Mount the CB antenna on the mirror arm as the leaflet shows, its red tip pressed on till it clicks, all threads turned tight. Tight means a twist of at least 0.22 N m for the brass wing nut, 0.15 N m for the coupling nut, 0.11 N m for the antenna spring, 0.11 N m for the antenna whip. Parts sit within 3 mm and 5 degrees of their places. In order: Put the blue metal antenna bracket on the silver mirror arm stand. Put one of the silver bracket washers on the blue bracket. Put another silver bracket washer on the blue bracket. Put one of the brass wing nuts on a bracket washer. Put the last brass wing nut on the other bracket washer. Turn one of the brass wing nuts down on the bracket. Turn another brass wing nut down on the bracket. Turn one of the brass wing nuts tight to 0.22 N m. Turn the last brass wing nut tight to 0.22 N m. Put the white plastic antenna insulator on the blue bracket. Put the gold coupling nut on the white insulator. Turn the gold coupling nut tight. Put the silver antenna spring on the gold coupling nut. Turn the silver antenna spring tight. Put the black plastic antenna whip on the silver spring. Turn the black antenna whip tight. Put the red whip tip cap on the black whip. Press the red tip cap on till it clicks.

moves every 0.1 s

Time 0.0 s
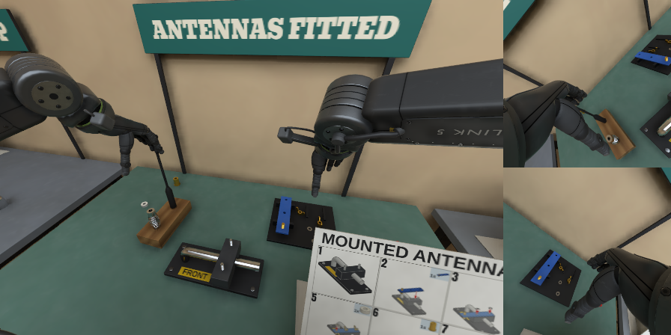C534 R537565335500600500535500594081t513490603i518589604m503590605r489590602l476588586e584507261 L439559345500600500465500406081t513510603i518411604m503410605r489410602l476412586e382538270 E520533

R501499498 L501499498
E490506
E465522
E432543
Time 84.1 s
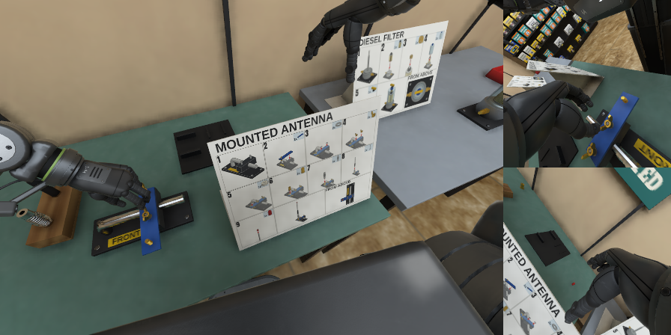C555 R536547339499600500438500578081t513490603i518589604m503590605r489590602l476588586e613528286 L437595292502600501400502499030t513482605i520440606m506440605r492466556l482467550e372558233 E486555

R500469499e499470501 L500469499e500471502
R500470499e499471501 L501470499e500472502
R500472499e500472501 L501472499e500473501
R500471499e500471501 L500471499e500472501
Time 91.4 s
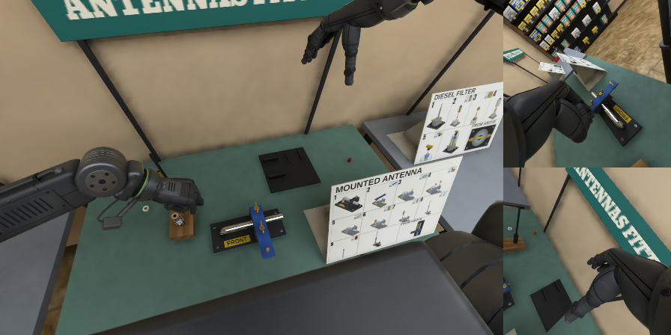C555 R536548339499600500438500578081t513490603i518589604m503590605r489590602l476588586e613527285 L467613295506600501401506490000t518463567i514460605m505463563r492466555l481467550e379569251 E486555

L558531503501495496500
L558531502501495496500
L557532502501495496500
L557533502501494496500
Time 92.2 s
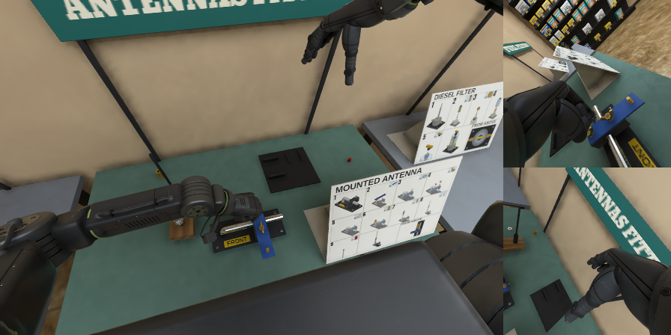C555 R536548339499600500438500578081t513490603i518589604m503590605r489590602l476588586e613527285 L503635298513599502403513480000t518463567i514460605m505463563r492466555l481467550e402591270 E486555

L539540501502496497500
L528537500
L515526499
hold
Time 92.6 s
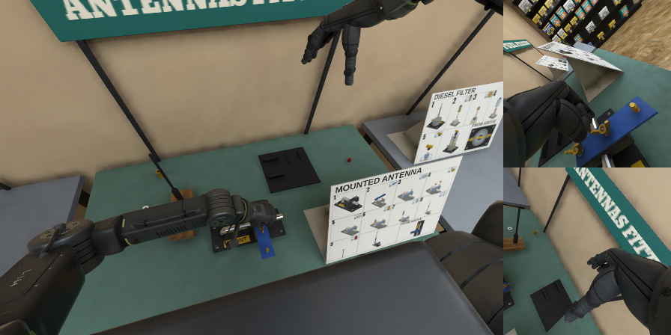C555 R536548339499600500438500578081t513490603i518589604m503590605r489590602l476588586e613527285 L512646298515599503404515477000t518463567i514460605m505463563r492466555l481467550e412600270 E486555

hold
hold
hold
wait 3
L498499498
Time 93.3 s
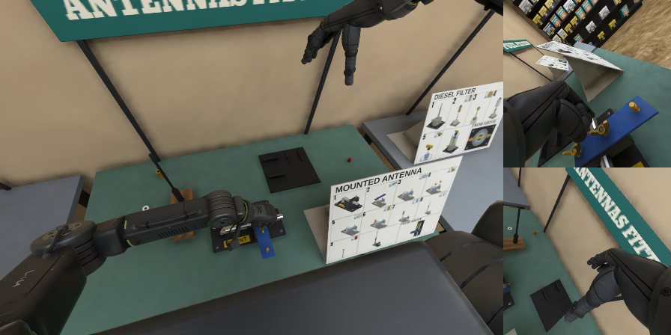C555 R536548339499600500438500578081t513490603i518589604m503590605r489590602l476588586e613527285 L513647298515599504404515477000t518463567i514460605m505463563r492466555l481467550e413601269 E486555

hold
hold
hold
L499505501500499500500
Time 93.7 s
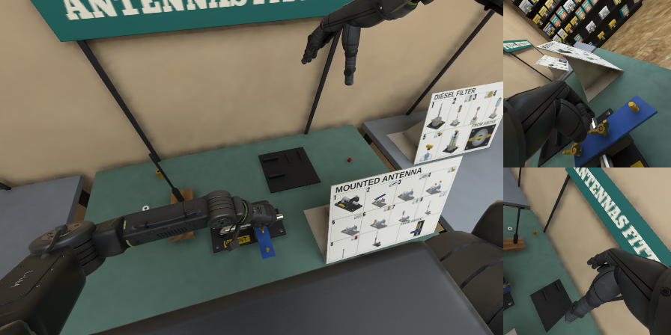C555 R536548339499600500438500578081t513490603i518589604m503590605r489590602l476588586e613527285 L512647298515599504404516477000t518463567i514460605m505463563r492466555l481467550e413601269 E486555

L498511502
L498514501
L499514500
L499510499
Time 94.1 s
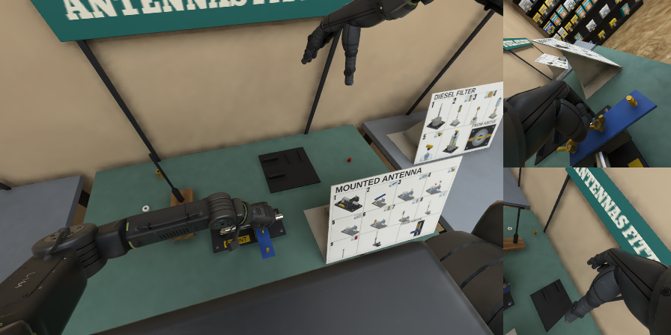C555 R536548339499600500438500578081t513490603i518589604m503590605r489590602l476588586e613527285 L512651299515599504404515476000t518463567i514460605m505463563r492466555l481467550e413602268 E486555

L499506497
L494502488
L489499480
L483498481
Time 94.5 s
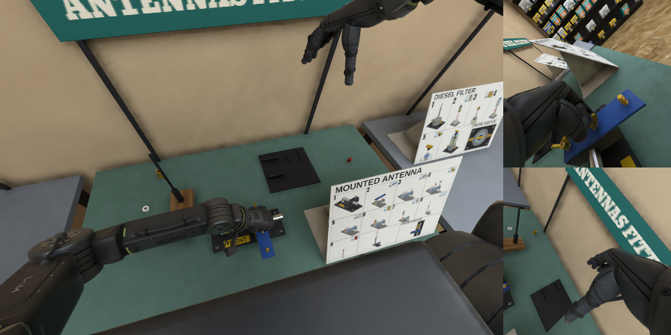C555 R536548339499600500438500578081t513490603i518589604m503590605r489590602l476588586e613527285 L510652295515599504404515476000t518463567i514459605m505463563r492466555l481467550e412603266 E486555

L480498489
L481500500
L484500508i501504499
L490500516i501505499
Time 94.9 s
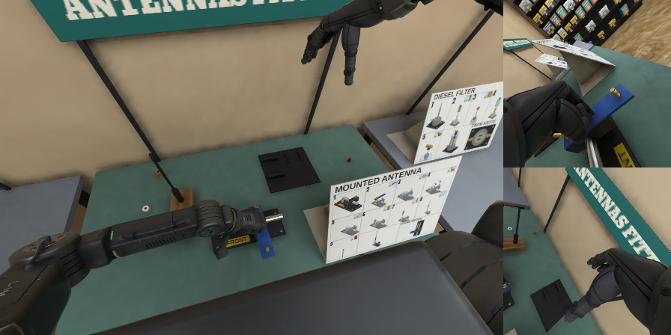C555 R536548339499600500438500578081t513490603i518589604m503590605r489590602l476588586e613527286 L505652295515599504404516476000t518463567i514456606m505463563r492466555l481467550e407601264 E486555

L496500520i501505498
L503500521i501506498
L509499520i500502499
L515499514
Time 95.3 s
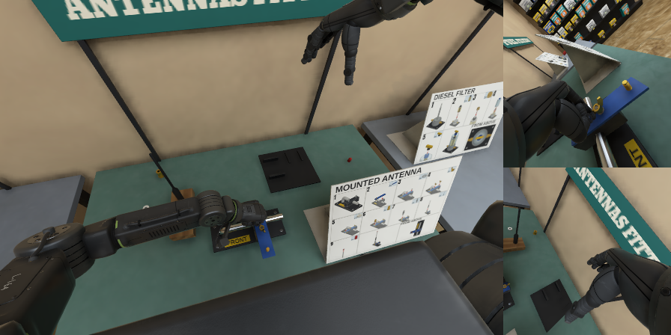C555 R536548339499600500438500578081t513490603i518589604m503590605r489590602l476588586e613527286 L506652302515599504404515476000t518463567i516466602m505463563r492466555l481467550e409599268 E486555

L518499507i499497501
L518499497i499495502
L516500489i498494503
L510500482i498493503e504506497
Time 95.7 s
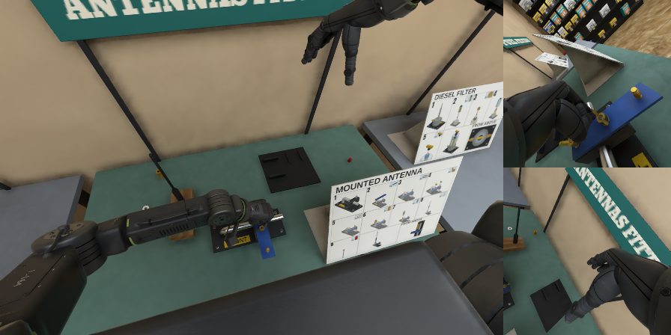C555 R536548339499600500438500578081t513490603i518589604m503590605r489590602l476588586e613527285 L511652301515599504404515476000t518463567i515464603m505463563r492466555l481467550e413601269 E486555

L504500478500500499500
L496500477i499496501
L490500479
L485500484
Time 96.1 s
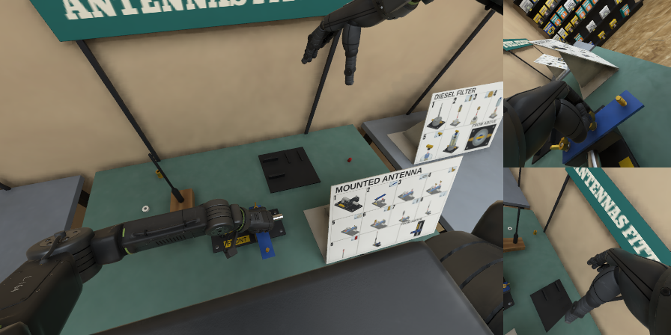C555 R536548339499600500438500578081t513490603i518589604m503590605r489590602l476588586e613527285 L510652295516599504404516476000t518463567i514456606m505463563r492466555l481467550e411602266 E486555

L482500491
L481500500i500504499
L483500507i501506498
L488500514i501509497
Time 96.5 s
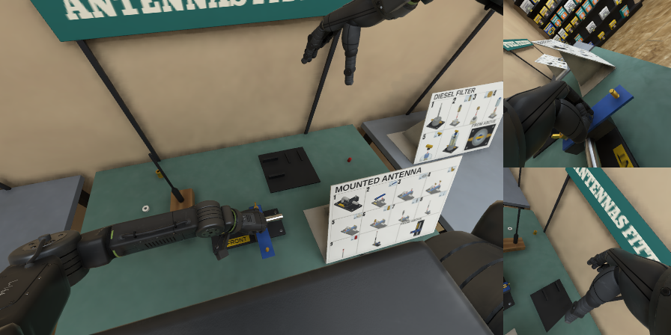C555 R536548339499600500438500578081t513490603i518589604m503590605r489590602l476588586e613527286 L505652295516599504404516476000t518463567i514455606m505463563r492466555l481467550e407601265 E486555

L493500519
L501500521i501505498
L507499521i499499500
L513499516i499498501
